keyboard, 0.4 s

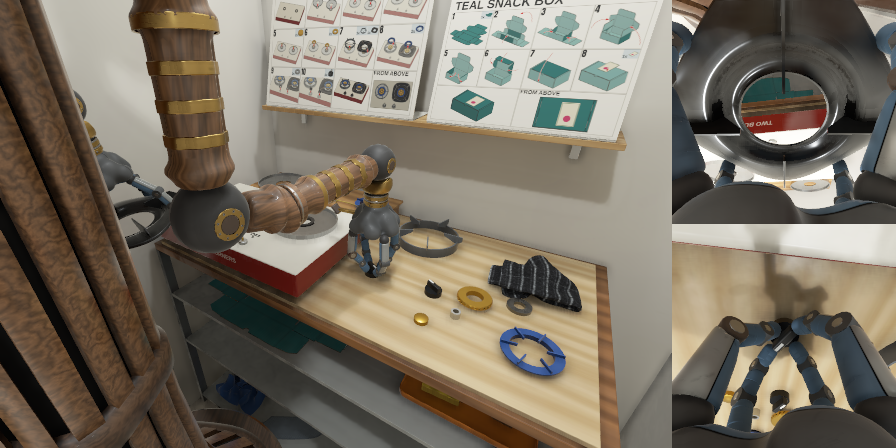R 93 520 748, 0 100 0, 95 0 30, 23, tips 0 -19 179, 27 0 179, 0 23 179, -27 0 178. L -514 380 737, 12 98 13, -99 12 -5, 195, tips 0 126 167, 127 0 167, 0 -127 168, -127 0 167. Base. Camera 1362, -1 47 88, 100 1 0

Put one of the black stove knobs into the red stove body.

R> r10 x15
